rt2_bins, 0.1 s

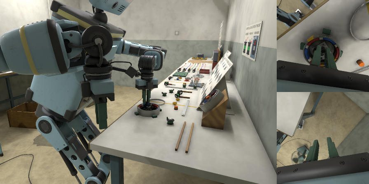R 267 -463 169, 1 0 -100, 54 -84 0, 24. L 330 45 59, -1 0 -100, 84 54 -1, 12. Base. Camera 433 -896 385, -15 95 -28, 99 15 0

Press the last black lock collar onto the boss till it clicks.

0 128 128 128 128 128 128 199 128 128 128 128 128 128 255 128 128 128
